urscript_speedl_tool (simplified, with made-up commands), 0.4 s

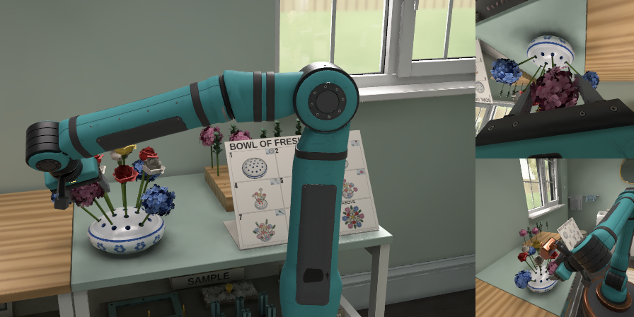R -358 444 1153, 10 71 70, -96 24 -11, 75. Base. Camera 1423, 0 30 95, 100 1 0

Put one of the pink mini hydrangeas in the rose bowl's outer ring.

speedl(in_tool([0.008, -0.002, 0.052, -0.03, 0.00, 0.00]), a=5)
rq_move(86)
set_base([0.000, 0.000, 0.000])
